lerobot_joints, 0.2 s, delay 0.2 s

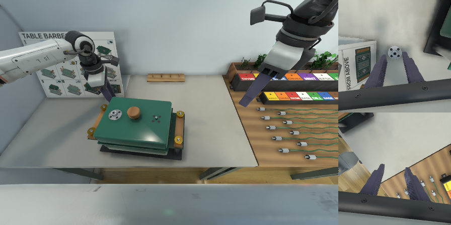R joints 125 55 -111 114 -69 90 5, 401 -249 1014, 0 0 -100, 77 -64 0, 52. L joints 84 44 -90 82 -93 85 -37, 533 276 851, 0 0 -100, -97 -26 0, 40. Torso joints 336. Base. Head 0 55. Camera 142 0 1294, 57 0 -82, 0 -100 0
{"right_j1.pos": 125.2, "right_j2.pos": 55.0, "right_j3.pos": -111.3, "right_j4.pos": 113.6, "right_j5.pos": -68.9, "right_j6.pos": 89.7, "right_j7.pos": 4.8, "right_grip.pos": 40, "left_j1.pos": 84.0, "left_j2.pos": 44.3, "left_j3.pos": -90.0, "left_j4.pos": 81.9, "left_j5.pos": -93.5, "left_j6.pos": 85.2, "left_j7.pos": -37.4, "left_grip.pos": 31, "t1.pos": 336.1, "forward.pos": 0.0, "left.pos": 0.0, "turn_left.pos": 0.0, "pan.pos": 0.0, "tilt.pos": 55.0}

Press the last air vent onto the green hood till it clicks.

{"right_j1.pos": 125.2, "right_j2.pos": 55.1, "right_j3.pos": -111.4, "right_j4.pos": 113.6, "right_j5.pos": -68.9, "right_j6.pos": 89.7, "right_j7.pos": 4.8, "right_grip.pos": 40, "left_j1.pos": 81.2, "left_j2.pos": 43.6, "left_j3.pos": -90.9, "left_j4.pos": 81.0, "left_j5.pos": -95.1, "left_j6.pos": 82.2, "left_j7.pos": -37.3, "left_grip.pos": 31, "t1.pos": 336.1, "forward.pos": 0.0, "left.pos": 0.0, "turn_left.pos": 0.0, "pan.pos": -0.1, "tilt.pos": 55.0}
